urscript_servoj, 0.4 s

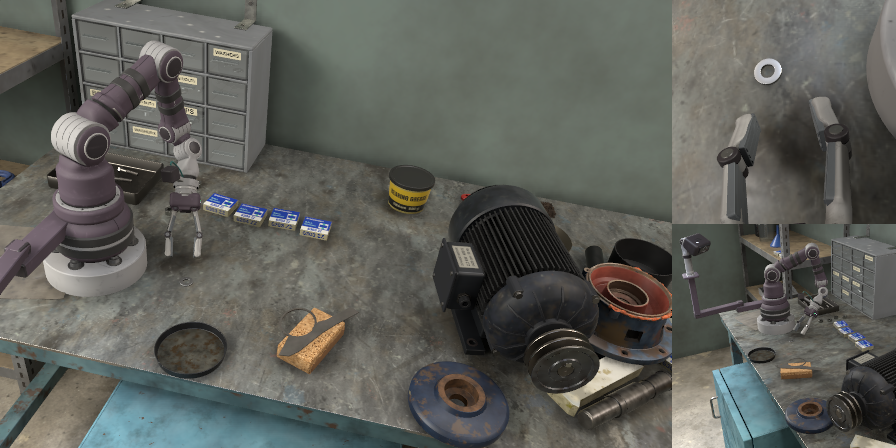R joints -67 57 4 117 40 40 -53, 137 59 31, 22 -70 -68, -95 -30 0, 37. Camera 483 -769 711, -7 83 -56, 98 17 12
servoj([-1.1724, 0.9930, 0.0784, 2.0488, 0.6921, 0.6947, -0.9252])
rq_move(153)

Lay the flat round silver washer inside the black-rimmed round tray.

servoj([-0.9558, 0.9742, 0.0987, 2.2006, 0.7513, 0.4723, -1.0158])
